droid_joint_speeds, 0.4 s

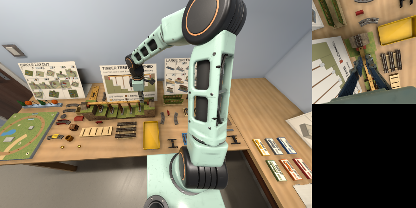R joints 5 32 39 106 -26 51 -43, 458 199 159, 0 -1 -100, -100 1 0, 13. Torso joints 430. Base. Camera -5 131 699, 61 -4 -79, -6 -100 0

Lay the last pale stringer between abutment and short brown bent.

[-0.01, 0.02, -0.01, 0.01, -0.02, -0.02, 0.01, 0.94, 0.000, 0.000, 0.000, 0.000]
